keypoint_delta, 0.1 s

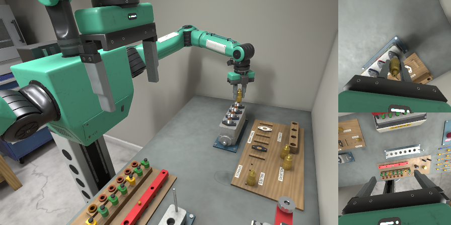R -72 117 299, 0 100 0, -49 0 -87, 110. L 303 424 848, 0 100 0, 99 0 13, 28. Base. Camera 592, -5 50 87, 100 9 0

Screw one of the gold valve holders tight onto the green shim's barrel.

R500500500500500500500500500 L500505500491501498509501500 B500500500
